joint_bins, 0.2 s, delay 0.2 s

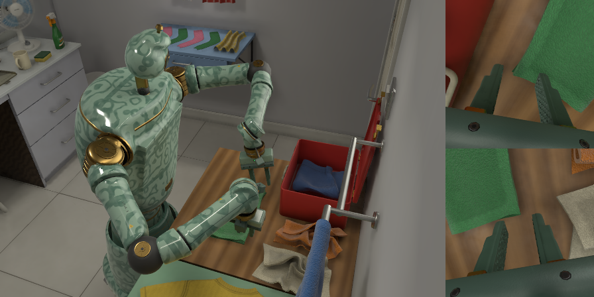R joints 80 43 -63 104 -132 114 -69, 509 -170 76, -5 25 -97, 100 -3 -6, 30. L joints 110 27 -104 112 -126 86 -13, 495 62 69, 21 -8 -98, -95 -25 -18, 39. Torso joints 212. Base. Camera 752 -948 1026, -29 74 -61, 94 34 -4

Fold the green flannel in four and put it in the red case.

130 136 132 135 129 127 127 81 130 123 133 129 126 138 154 105 128 128 128 128
